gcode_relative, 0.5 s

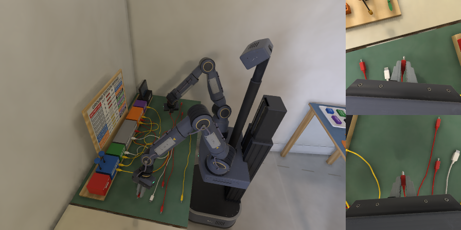R 438 -253 61, 13 -41 -90, -95 -30 0, 11. L 465 432 62, 15 39 -91, 94 -35 0, 11. Base. Camera 252 860 988, 11 -76 -65, -98 -18 4

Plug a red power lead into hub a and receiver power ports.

T1 G91 G1 X44.8 Y99.6 Z4.7 A0.2 B0.3 C20.6 S0.0
T2 G91 G1 X36.4 Y-24.5 Z4.9 A0.2 B-0.2 C-19.9 S0.0
